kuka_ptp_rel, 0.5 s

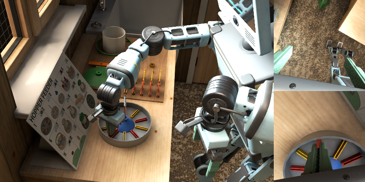R joints 111 3 -107 59 100 -76 -172, 577 -17 68, -1 0 -100, 72 -69 -1, 3. L joints 17 126 26 109 131 -95 31, 359 376 398, 0 0 -100, 0 -100 0, 110. Torso joints 457. Base. Camera 633 862 1082, -13 -73 -67, -99 15 4

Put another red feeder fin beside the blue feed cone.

R: PTP_REL {A1 1.06, A2 0.39, A3 0.74, A4 0.82, A5 0.28, A6 -1.14, A7 0.34}
R: GRIP(22.3)
L: PTP_REL {A1 0.06, A2 -0.03, A3 -0.02, A4 0.05, A5 0.00, A6 -0.01, A7 0.03}
